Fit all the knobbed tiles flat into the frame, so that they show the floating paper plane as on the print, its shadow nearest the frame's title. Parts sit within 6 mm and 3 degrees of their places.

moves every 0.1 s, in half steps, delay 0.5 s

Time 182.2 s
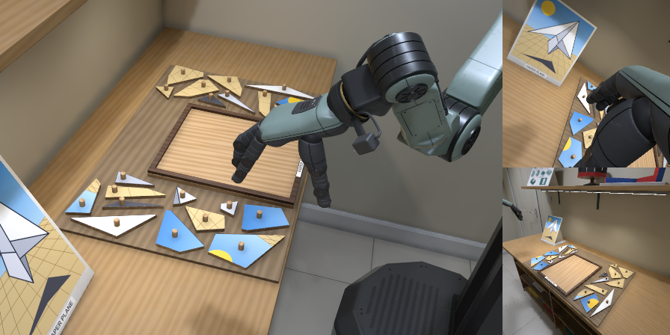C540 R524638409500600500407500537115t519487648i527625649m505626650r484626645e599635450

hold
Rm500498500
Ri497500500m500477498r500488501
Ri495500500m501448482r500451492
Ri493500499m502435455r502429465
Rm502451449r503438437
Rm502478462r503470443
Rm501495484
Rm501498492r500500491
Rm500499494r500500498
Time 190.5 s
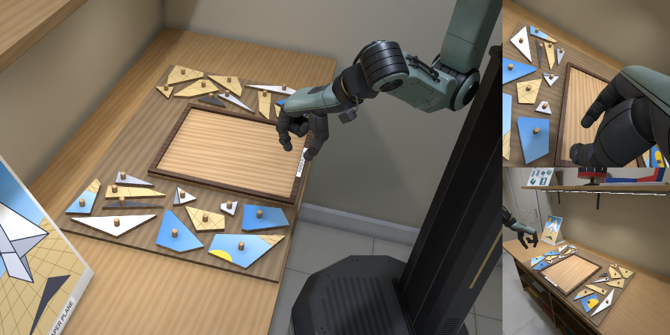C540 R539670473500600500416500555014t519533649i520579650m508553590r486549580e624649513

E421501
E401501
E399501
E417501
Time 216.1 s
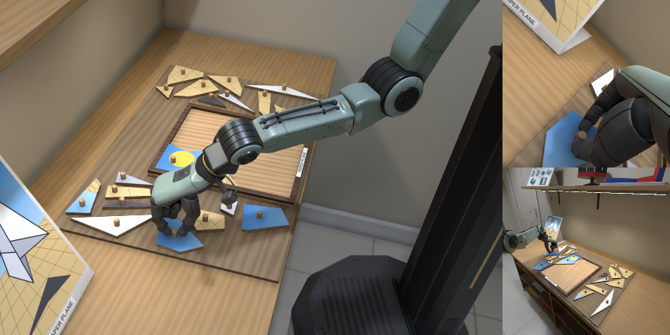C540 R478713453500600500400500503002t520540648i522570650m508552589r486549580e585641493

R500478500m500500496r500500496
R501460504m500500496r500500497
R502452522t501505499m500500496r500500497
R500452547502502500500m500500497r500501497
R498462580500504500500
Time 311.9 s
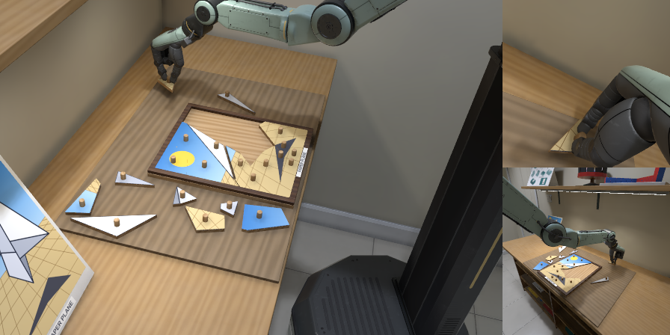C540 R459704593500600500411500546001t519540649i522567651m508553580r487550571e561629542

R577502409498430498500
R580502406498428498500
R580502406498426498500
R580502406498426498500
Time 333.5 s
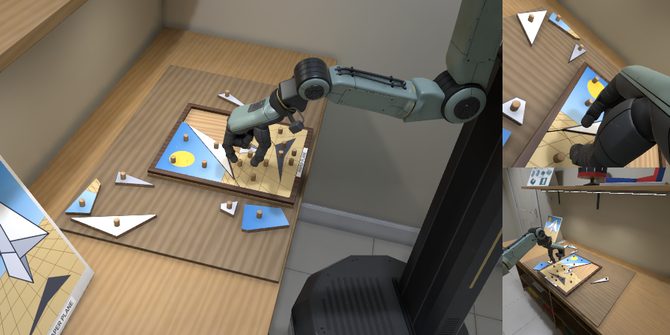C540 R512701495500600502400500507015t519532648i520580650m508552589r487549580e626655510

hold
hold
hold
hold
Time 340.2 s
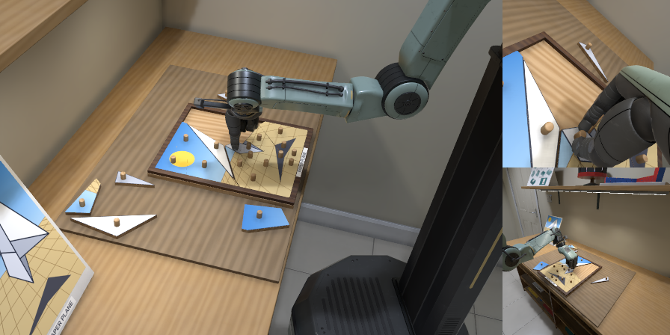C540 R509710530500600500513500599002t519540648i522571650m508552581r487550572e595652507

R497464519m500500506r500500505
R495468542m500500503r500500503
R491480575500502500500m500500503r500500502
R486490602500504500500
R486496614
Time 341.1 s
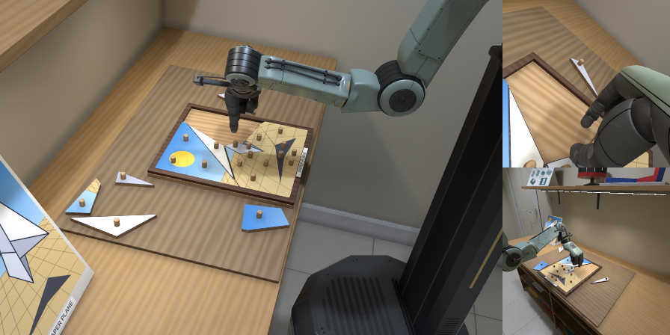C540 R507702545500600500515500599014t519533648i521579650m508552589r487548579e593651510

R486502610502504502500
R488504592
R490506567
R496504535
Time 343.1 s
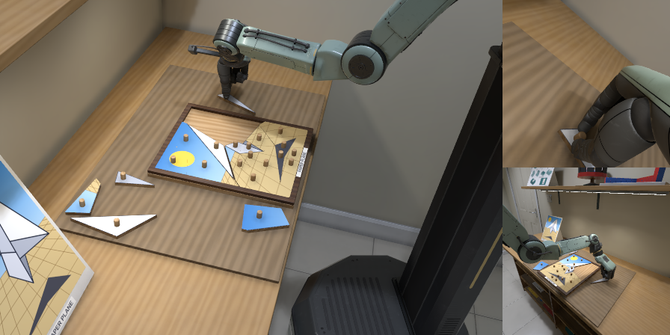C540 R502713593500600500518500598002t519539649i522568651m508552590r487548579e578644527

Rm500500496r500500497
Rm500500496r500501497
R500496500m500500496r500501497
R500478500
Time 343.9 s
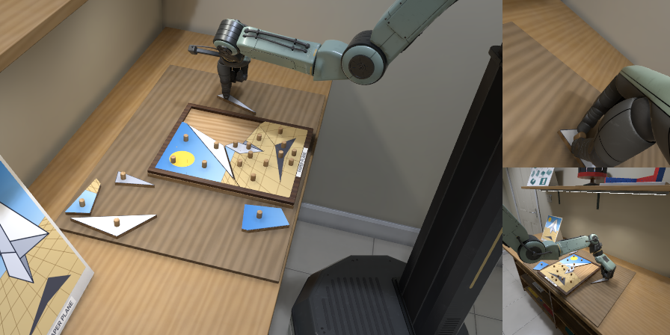C540 R502713593500600500518500598001t520540649i522567651m508552582r487549573e579644527

R501474463500436500500
R502488457500430500500
R503496459500430500500
R503502461498432500500
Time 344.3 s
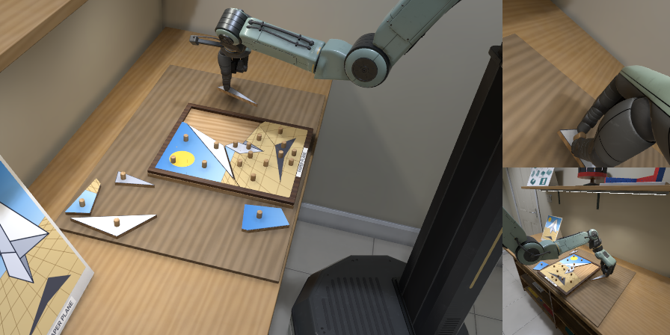C540 R502704592500600500512500599001t520540649i522567651m508552581r487549572e580645526

R501502461498434500500
R501502461500436500500
R501500463498438500500
R501500463498438502500
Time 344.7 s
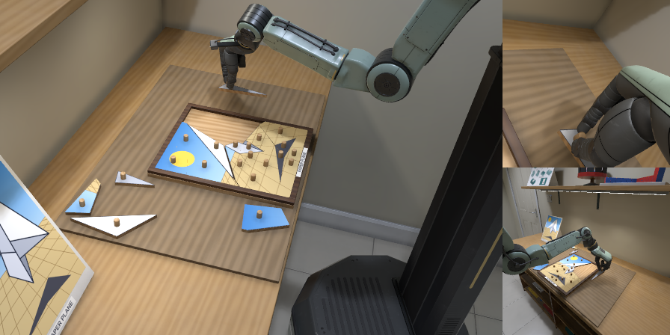C540 R502699582500600501459500591001t520540649i522567651m508552581r487549572e596651520

R501502463498438502500
R501502463498438500500
R501502461498434498500
R501502461498432498500
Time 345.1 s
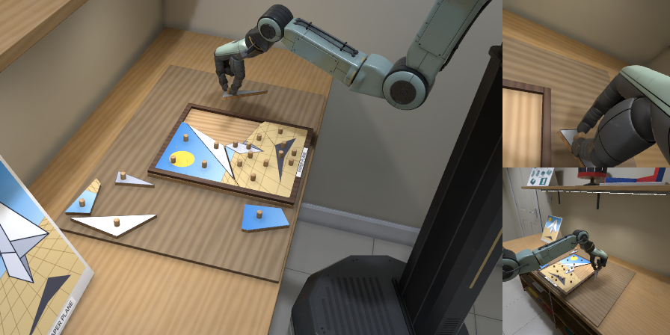C540 R503699574501600501420500560001t520540649i522567651m508552581r487549572e604653518

R501500459498430500500
R500500457498430500500
R500502457498428498500
R501502459498428498500
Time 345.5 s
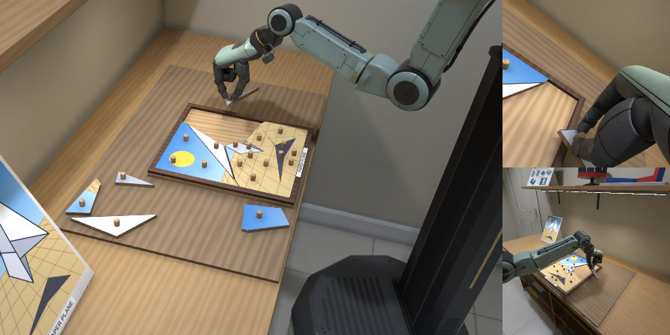C540 R503700565500600501401500515001t520540649i522567651m508552581r487549572e605653519

R501500459498428498500
R500500457498428498500
R502500457498430498500
R502500457497430496500
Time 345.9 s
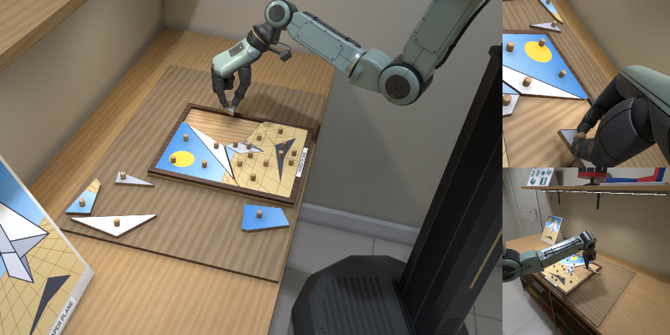C540 R503699557500600501405500469001t520540649i522567651m508552581r487549572e602652521

R502500457497428496500
R501500459498432498500
R500500465500444498500
R502500475500458498500
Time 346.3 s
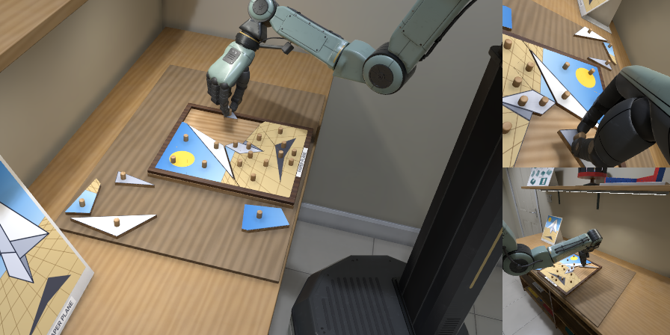C540 R503700548499600501436500423001t520540649i522567651m508552581r487549572e592649527

R502498487500478498500
hold
R500500500
hold
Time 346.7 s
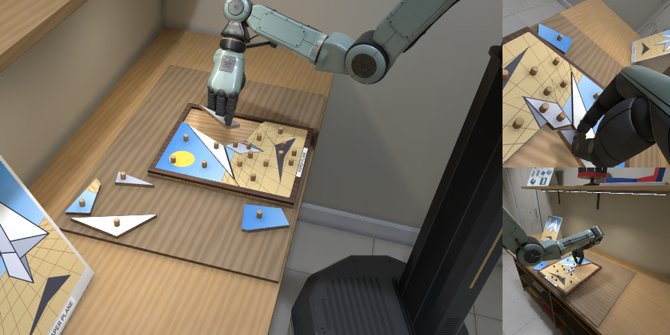C540 R503700538499600501487501401001t520540649i522567651m508552581r487549572e579644530

R498502500
R498512498
R495524497500502500500
R497532496
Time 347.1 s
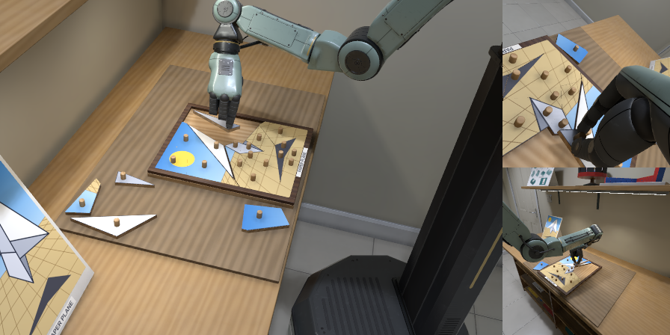C540 R504700536500600500497500400001t520540649i522567651m508552581r487549572e577643530

R500534498
R500530500
R500522498
R497514492
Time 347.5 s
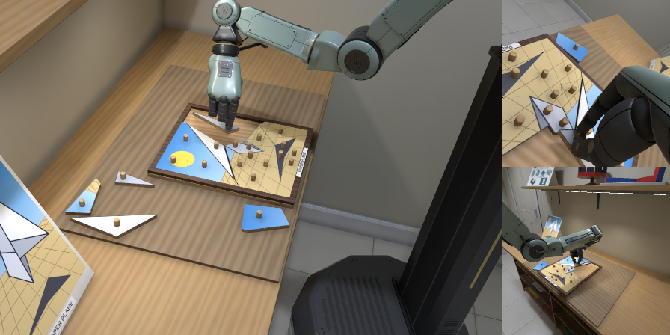C540 R503703536500600500496500400001t520540649i522567651m508552581r487549572e576643530

R496506489
R496502489
R497502492t502506498m500501499r500501499
R497502496
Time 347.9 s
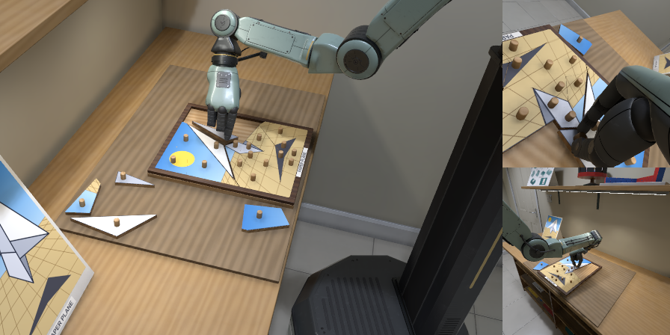C540 R503709536500600500496500400001t520540649i522567651m508552581r487549572e576643530

R500502500
R500502500
hold
hold
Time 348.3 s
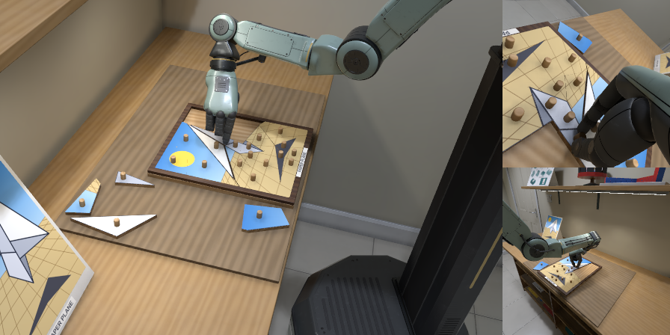C540 R502710534500600500496500400001t520539649i522567651m508553580r487550571e576643529

Rt500504499i500497499
R500500500t500501500i500499500
Rt500499500i500501500
hold
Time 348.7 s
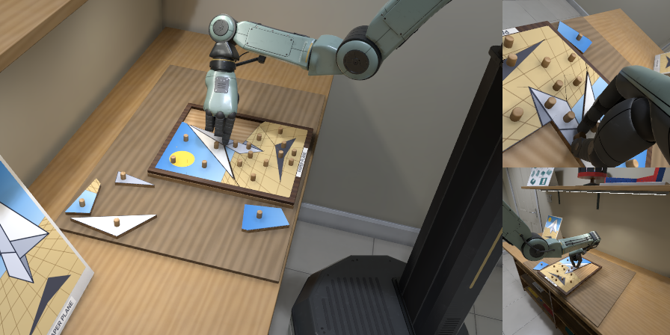C540 R502710534500600500496500400001t520540648i522567651m508553580r487550571e575643529

Rt500499500i500501500
Rt500499500i500501500
Rt500497500i499504500
R500496500t500493500i499511499m500500502r500499503
R500482500t500492500i498516499m500499506r500498506
R498468498500502500500t500495500i499510499r500499506
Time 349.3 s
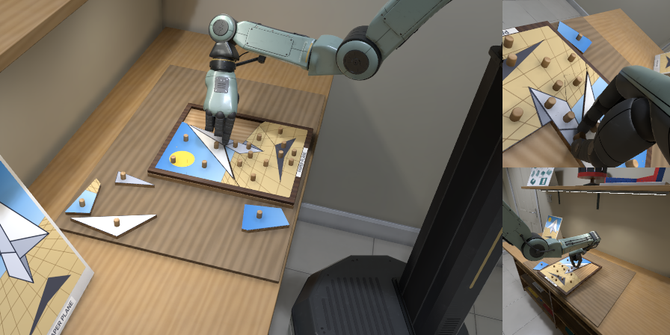C540 R502710534500600500496500400004t520538649i522568651m508553580r487550571e576643529

R491464494500512500500t500499500i499503500m500499506r500499505
R481468487500526500500t500501500r500500503
R467480478498546500500t500502500m500500503r500500502
R453490468498564500500m500501502r500500502
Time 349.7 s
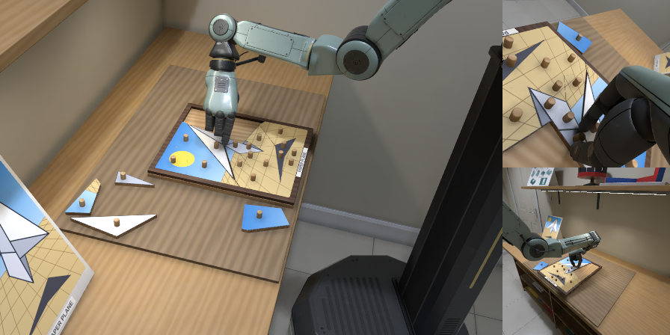C540 R502709534500600500496500400014t520532649i521577650m508553582r487549573e576643529

R449496465500572500500
R453498466500568500500
R472500481500540502500
R491500494500514502500
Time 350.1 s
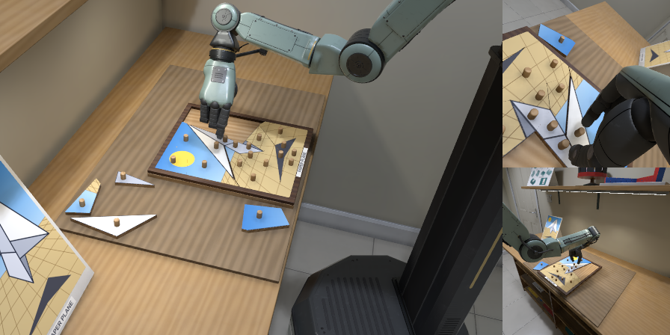C540 R497702531500600500475500403016t520531649i520580650m508552588r487549579e579644527

R498502500498502502500
hold
R500500500
hold
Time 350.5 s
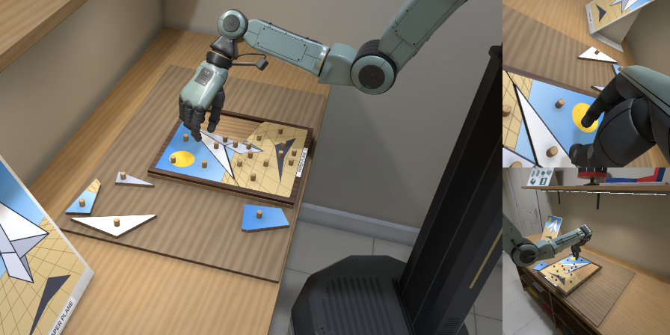C540 R488701524501600500436501423015t520532649i520580650m508553589r487548580e584647522

hold
Re500508500
Re500516500
R500498500e498524500
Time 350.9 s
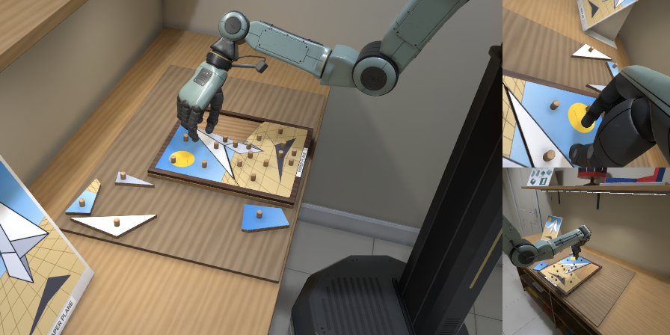C540 R488701524500600500435500424015t520532649i520580650m508553589r487548580e584648522

Re496528501
Re496532501
Re494534501
Re494536501
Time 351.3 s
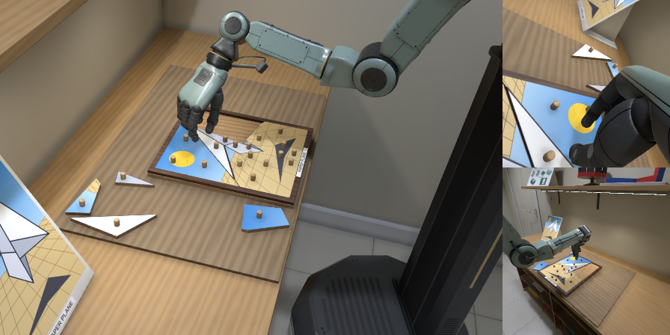C540 R488701524500600500435500424015t520532649i520580650m508553589r487548580e584648522

Re492536501
Re491536504
Re491536504
R500500500e491532504
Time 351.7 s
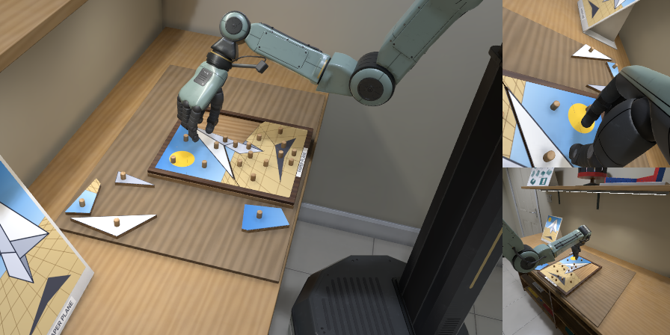C540 R488701524500600500435500424015t520532649i520580650m508553589r487548580e584656522

Re492526501
Re492522501
R500502500
Re496510501
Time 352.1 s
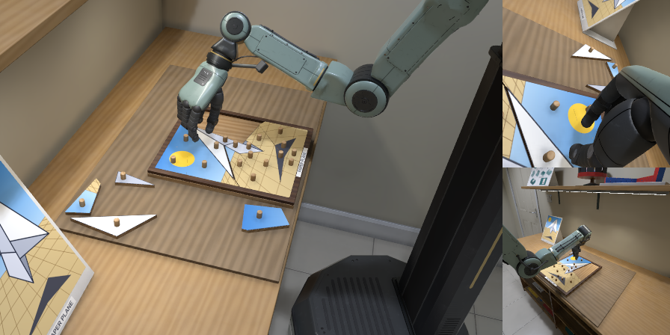C540 R488701524499600500435499424015t520532649i520580650m508553589r487548580e582665523

hold
hold
hold
hold
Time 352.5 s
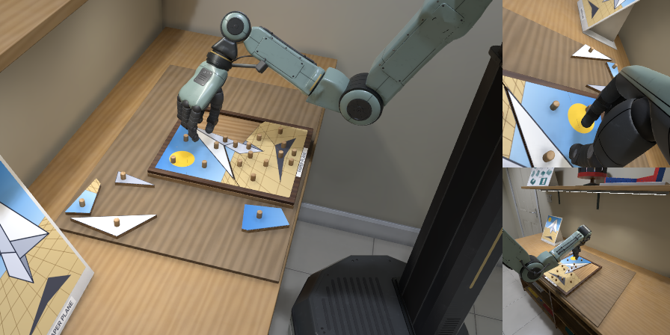C540 R488701524500600500435500424015t520532649i520580650m508553589r487548580e581669523

R477502486502532500500
R454502472502562500500
R451500466502568500500
R453500466500568502500
R453500468500566502500
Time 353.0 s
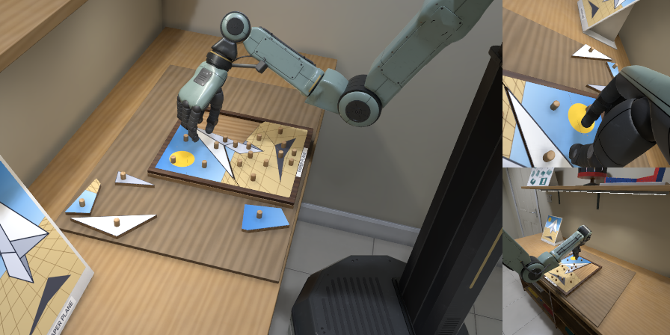C540 R488701524500600500435500424015t520532649i520580650m508553589r487548580e581670523

R454500470500564502500
R454500470500562502500
R456500470502562502500
R456500470502562502500
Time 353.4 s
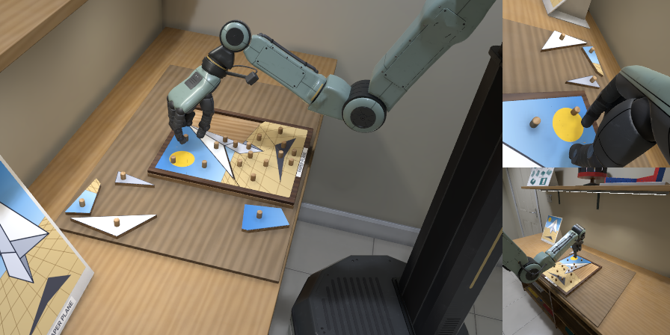C540 R479701519501600501409501458015t520532649i520580650m508553589r487548580e583672517

R456500470500562502500
R454500470500562502500
R453500468502562502500
R451500466502564502500
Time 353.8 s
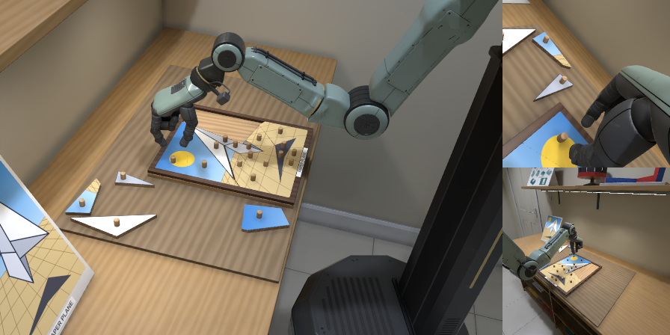C540 R469702512501600500400501505015t520532649i520580650m508553589r487548580e579671510

R456500470502560502500
R463500476502550500500
R468502480500542500500
R472502481500540502500
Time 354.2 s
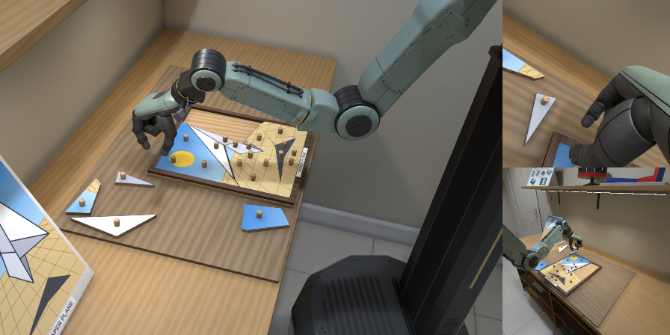C540 R458702506501600500414501551015t520532649i520580650m508553589r487548580e567664502

R477502484500534500500
R477504486500528500500
R484504489500522500500
R493500495500512500500
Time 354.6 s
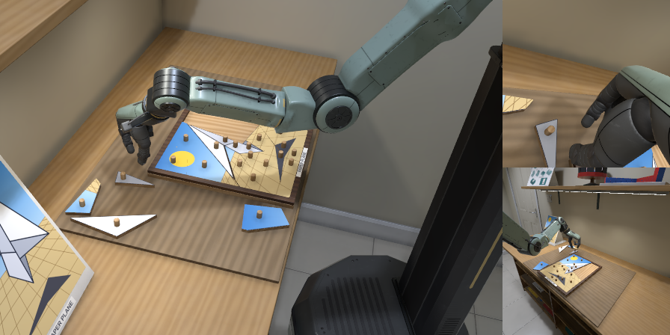C540 R450702500501600501439500580015t520532649i520580650m508553589r487548580e555655496

hold
hold
hold
R500524500t499502500i500498500
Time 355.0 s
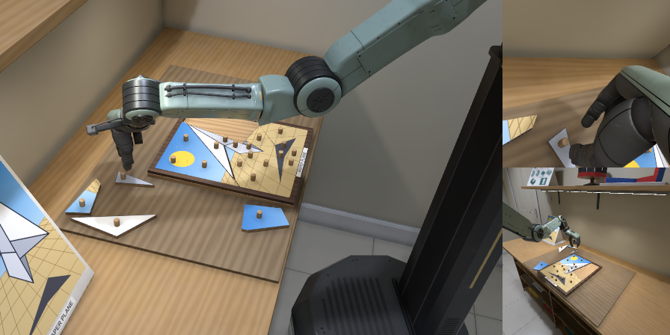C540 R444703496501600500465500594015t520532649i520580650m508553589r487548580e541639489

R502546500500500502500t500504500i501496500
R502546502t500504500
R502534500t500504500i500496500
R500518500t500504500i500496500
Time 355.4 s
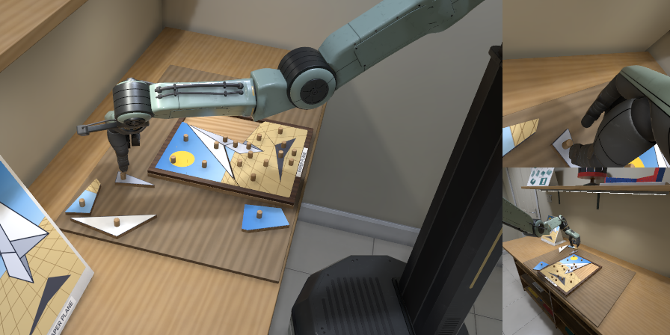C540 R444703496501600500468500595015t520532649i520580650m508553589r487548580e540638489

R500508500t500504500i500496500
R500502500t500504500i501496500
Rt500504500i501496500
R500500500t500504500i501496500
